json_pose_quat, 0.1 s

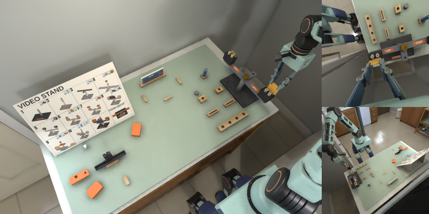R 349 -343 237, -9 3 -100, 100 -3 -9, 29. Base. Camera 169 357 987, 40 -25 -88, -52 -85 0
{"arm": {"position": [0.349, -0.343, 0.237], "rotation": [0.041, -0.718, -0.694, 0.023], "gripper": 0.029}, "base": [0.000, 0.000, 0.000]}

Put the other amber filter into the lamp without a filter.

{"arm": {"position": [0.349, -0.343, 0.233], "rotation": [0.046, -0.717, -0.694, 0.031], "gripper": 0.000}}
